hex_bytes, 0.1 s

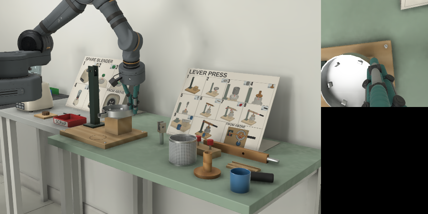R -107 367 1601, 1 94 34, 99 3 -12, 7. Base. Camera 484, 0 22 98, 100 0 0

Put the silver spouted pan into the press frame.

7F4804812800800800FF8800800800
